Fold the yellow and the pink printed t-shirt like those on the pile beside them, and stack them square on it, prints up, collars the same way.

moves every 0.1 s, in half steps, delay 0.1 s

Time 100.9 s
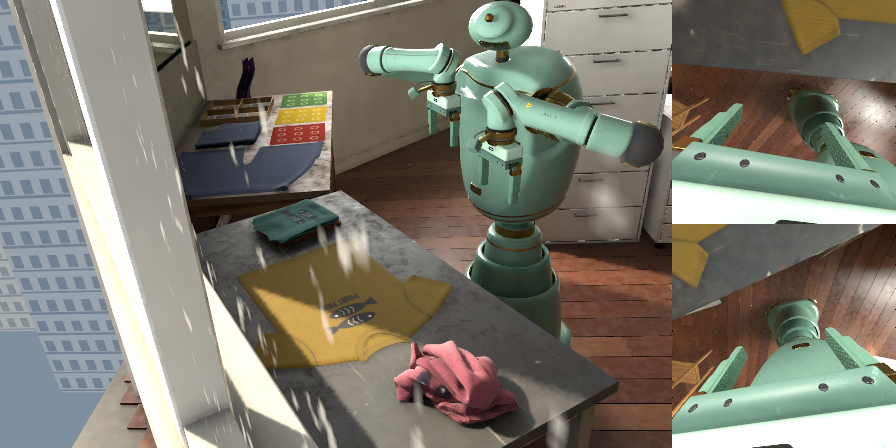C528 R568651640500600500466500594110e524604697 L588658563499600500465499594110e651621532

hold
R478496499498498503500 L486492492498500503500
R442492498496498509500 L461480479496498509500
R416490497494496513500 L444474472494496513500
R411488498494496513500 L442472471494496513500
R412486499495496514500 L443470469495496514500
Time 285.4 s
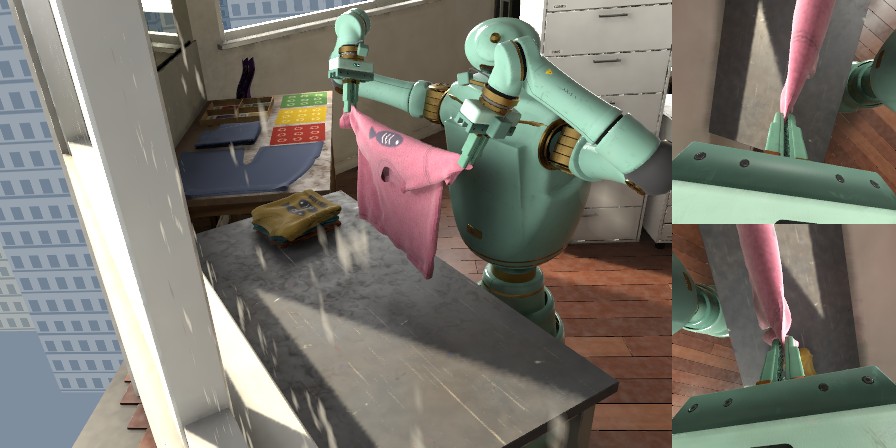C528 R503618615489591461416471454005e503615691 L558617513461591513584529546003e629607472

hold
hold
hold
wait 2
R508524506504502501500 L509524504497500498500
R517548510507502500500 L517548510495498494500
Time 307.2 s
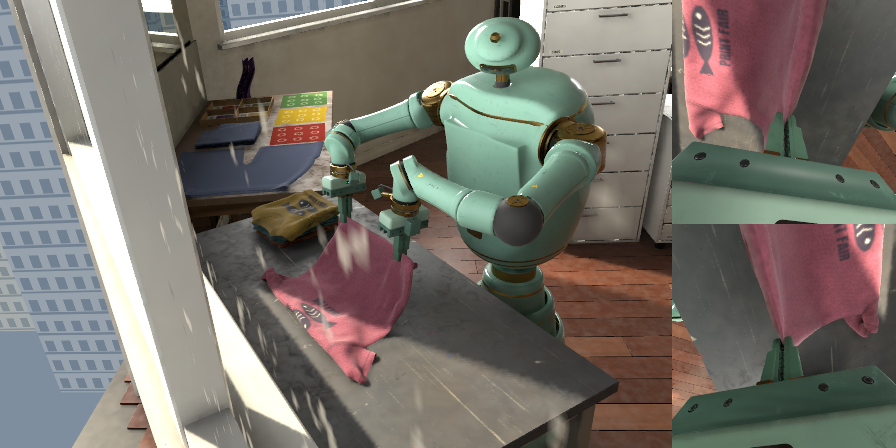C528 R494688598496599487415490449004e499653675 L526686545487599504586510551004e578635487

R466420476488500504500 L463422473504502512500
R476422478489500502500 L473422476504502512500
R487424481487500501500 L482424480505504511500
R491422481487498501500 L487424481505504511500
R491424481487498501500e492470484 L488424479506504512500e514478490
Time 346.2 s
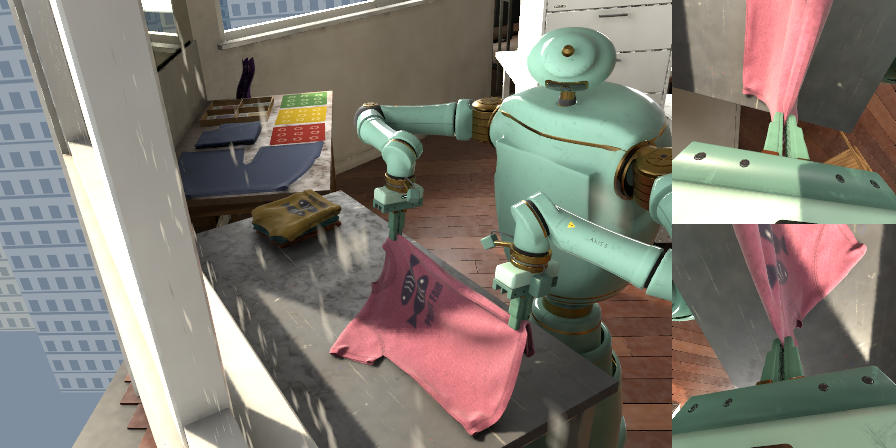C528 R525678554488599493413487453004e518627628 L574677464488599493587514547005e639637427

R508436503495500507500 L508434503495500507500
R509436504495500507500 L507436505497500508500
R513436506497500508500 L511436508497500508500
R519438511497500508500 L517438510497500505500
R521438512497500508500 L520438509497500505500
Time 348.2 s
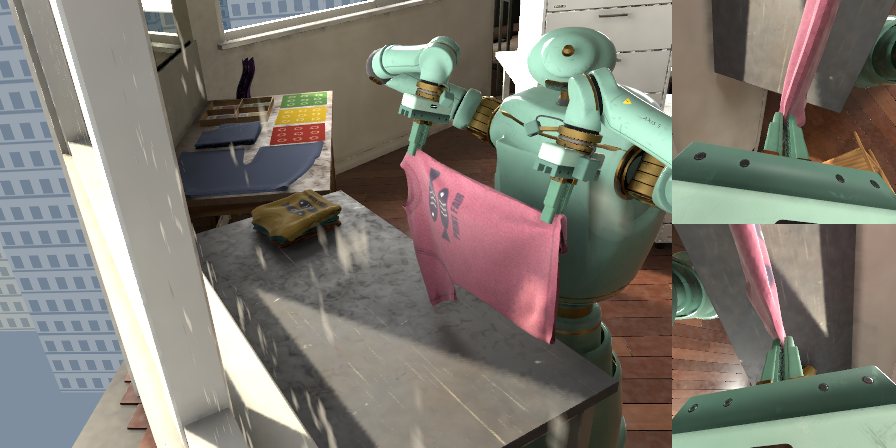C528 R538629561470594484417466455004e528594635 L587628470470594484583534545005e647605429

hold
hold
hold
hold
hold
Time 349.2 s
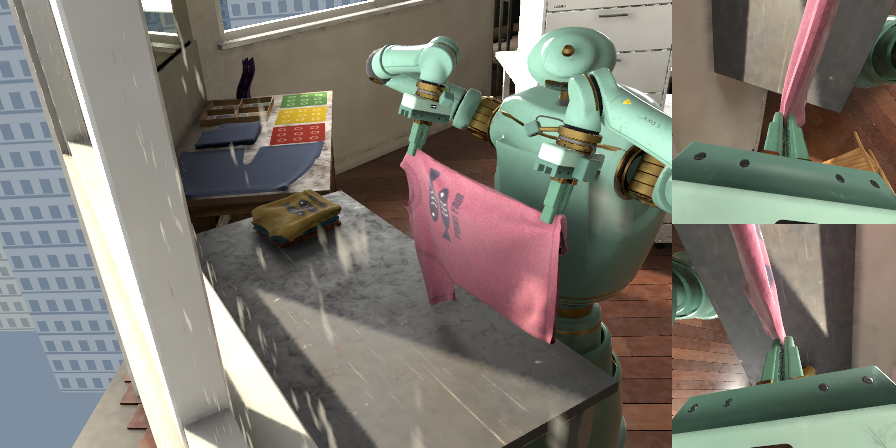C528 R538629560470594484417466455004e528594635 L587628470470594484583534545005e647605429

hold
hold
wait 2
B499499500
B496495500
L502498501 B491488500
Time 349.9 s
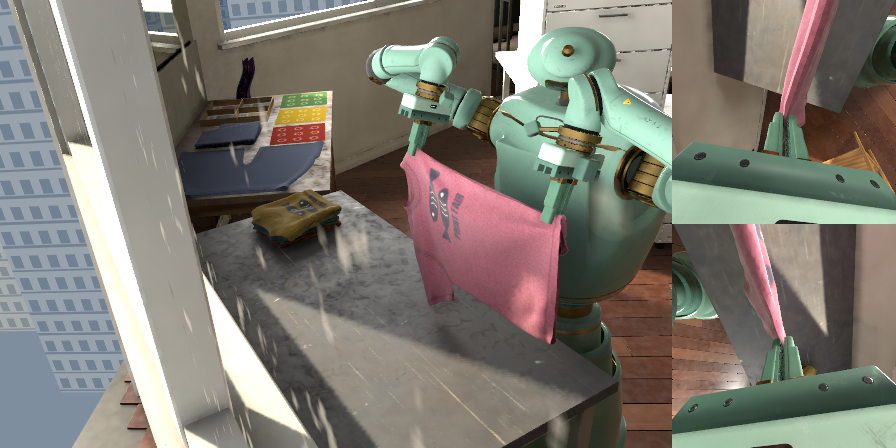C528 R538630561470594484417466455004e528594635 L587628471470594484583534545005e647605429

B486481500
R503498507 B482475500
B478470500
B475465500
B473462500
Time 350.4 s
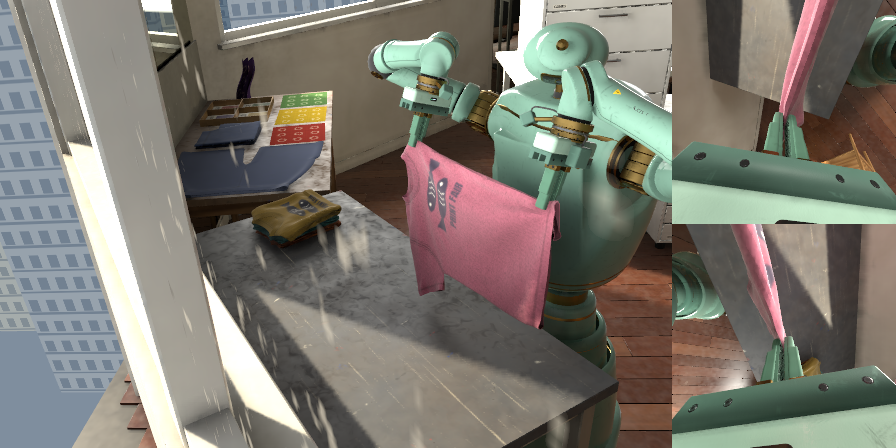C528 R540629576470594484417466455004e530594649 L589628486470594484583534545005e649605443

B472460500
B472461500
B472462500
B474465500
B477469500
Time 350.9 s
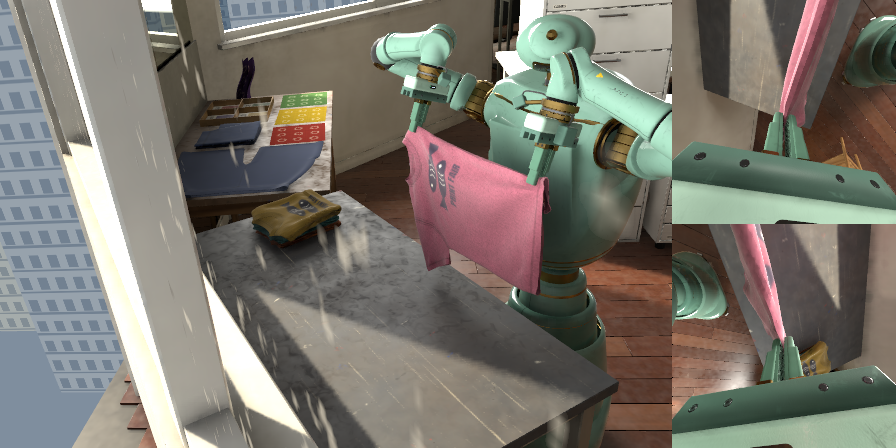C528 R543629602470594484417466455004e533594674 L592628512470594484583534545005e652605468

B481474500
B486480500
B491487500
hold
hold
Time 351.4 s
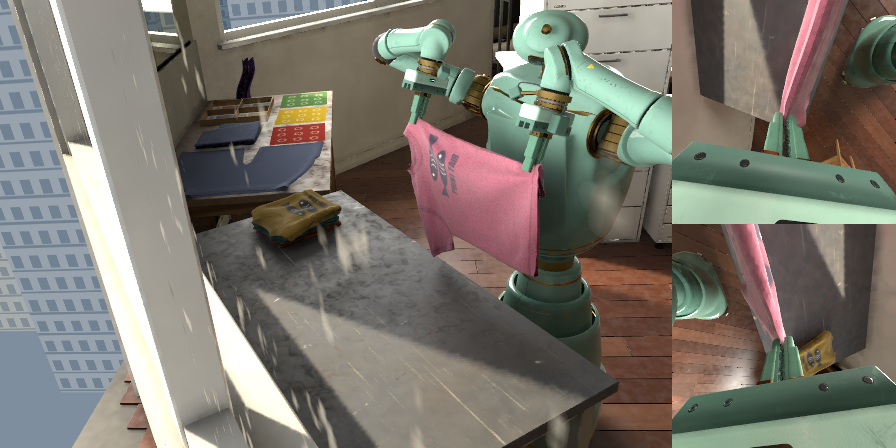C528 R545629616470594483417466455004e535594689 L594628526470594484583534545005e654605483

hold
hold
hold
hold
hold
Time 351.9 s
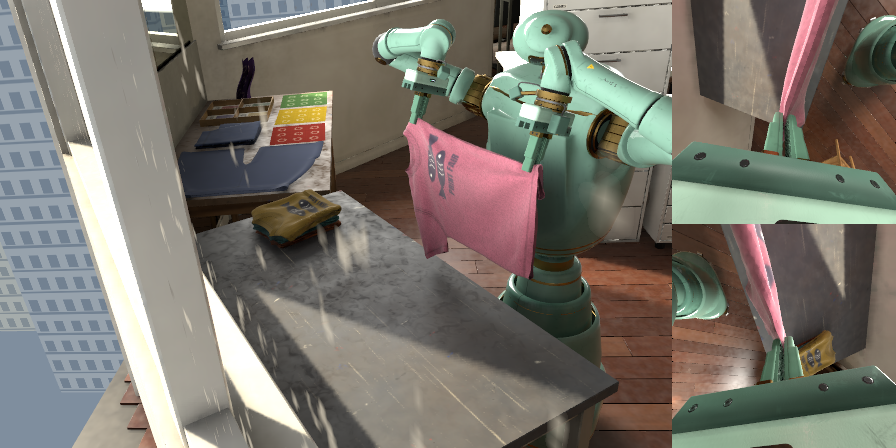C528 R545629615470594483417466455004e535594690 L594628525470594484583534545005e654605484

hold
hold
hold
hold
hold
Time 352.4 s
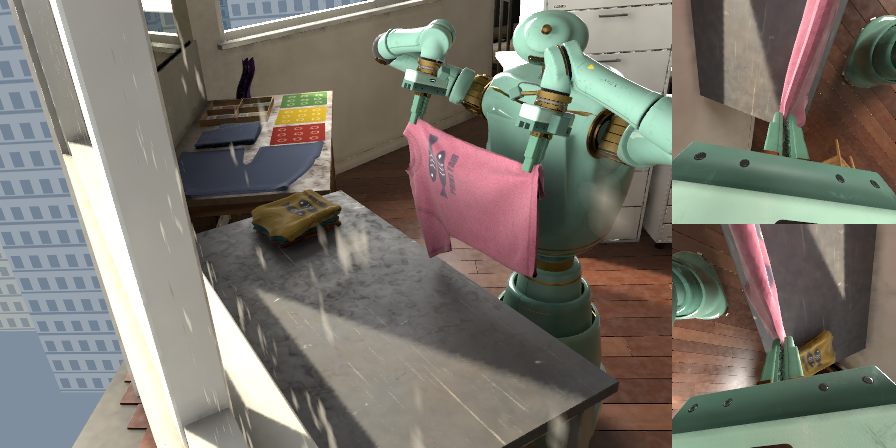C528 R545629615470594484417466455004e535594690 L594628525470594484583534545005e654605484

hold
hold
hold
R491512496 L491512496
R481526489 L483526490
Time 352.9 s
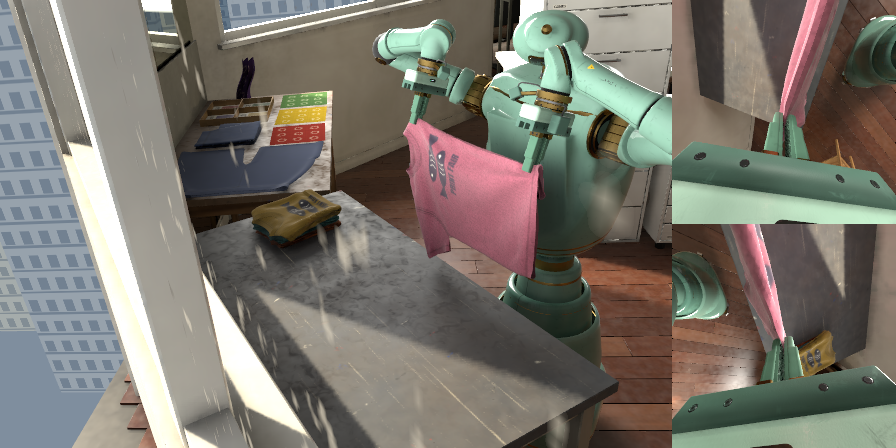C528 R545630615470594483417466455004e535594690 L593628525470594484583534545005e654605484

R475532487 L476532488
R476530488 L478530487
R478528489 L479528488
R478530487 L478528489
R473532483500500500500 L473532486
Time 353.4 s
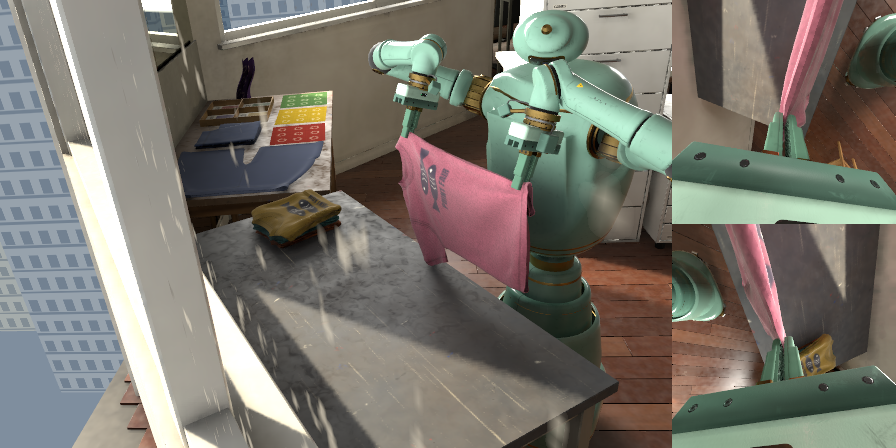C528 R538638612470594484417466455004e531600688 L587637522470594484583534545005e651611482

R468534482 L468536482501500498500
R466536483501500498500 L467536481
R466536483501500498500 L468536482501500498500
R468534482501500498500 L468534482501500498500
R468534482 L467536484501500498500
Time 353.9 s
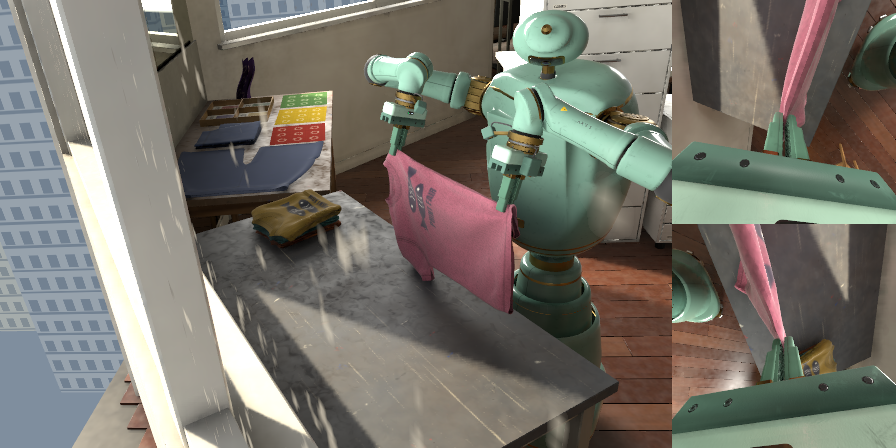C528 R529648607472595485417468455004e528609685 L578647517472595485583531545005e647618481

R467534481501500498500 L467536484501500498500
R467536481500500497500 L467536481501500498500
R467534481500500497500 L467536481501500498500
R466534483 L468536482
R466534483501500498500 L468534482501500498500
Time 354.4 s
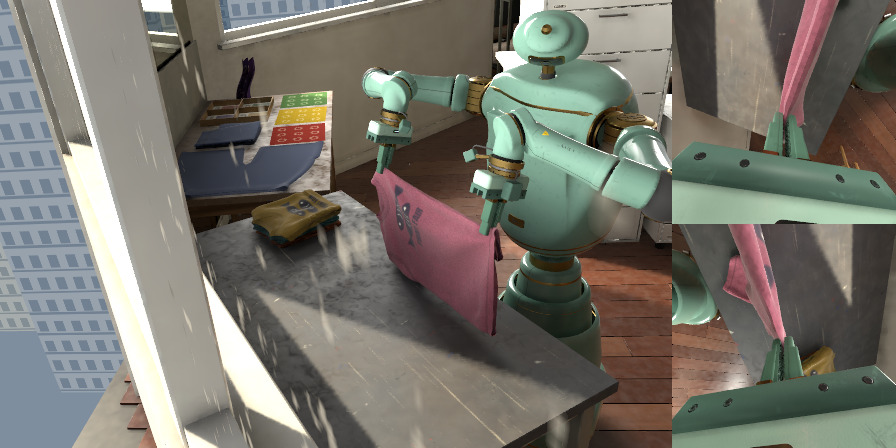C528 R520658602475596486416471454004e525617681 L569657512475596486584529546005e642626482

R468536482 L468534482501500498500
R468536482501500498500 L466536483500500497500e478534507
R467534481 L466536483501500498500
R467534481500500497500 L467536484501500498500
R467534481 L468536482
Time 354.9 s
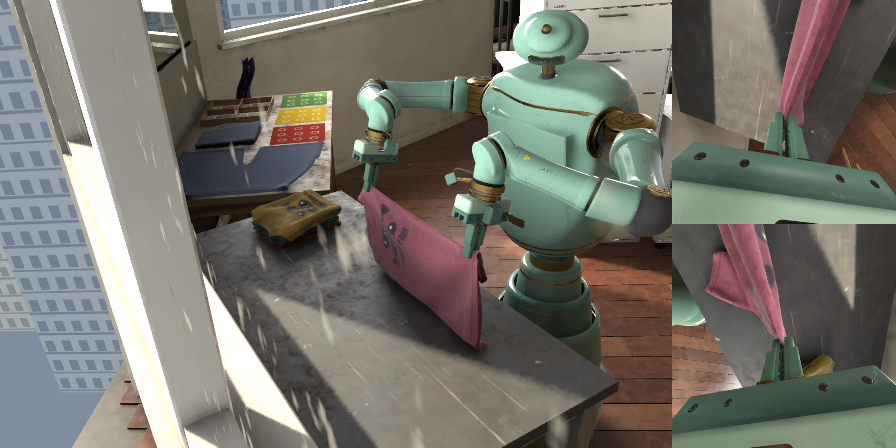C528 R511668597477597488415474454004e523624676 L560667507477597488585526546005e636634484

R467534481501500498500 L467534481501500498500
R467536481 L467534481
R467536481501500498500 L467536481501500498500
R467534481 L467534484
R467534481500500497500 L468534482501500498500
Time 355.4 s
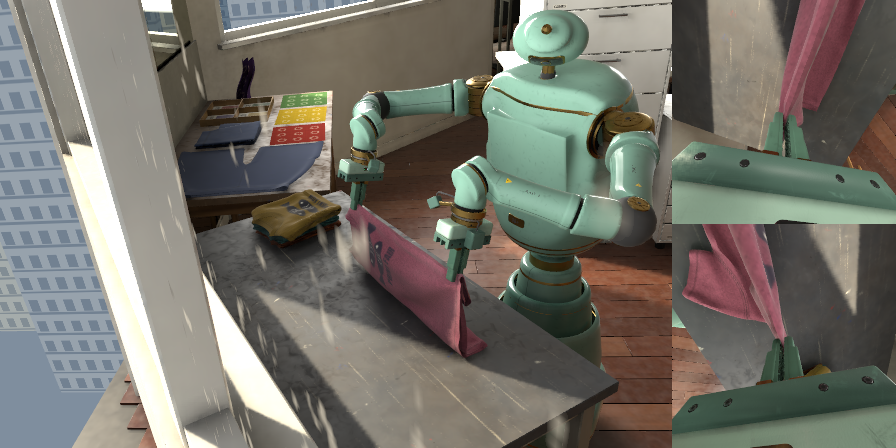C528 R502679592480597489414477454004e523631670 L550677502480597489585523547005e630640487

R467534481 L468534482
R467534481500500500500 L466536483501500498500
R466534483501500498500 L466534483
R467534481 L467534481501500498500
R470532484 L470532484
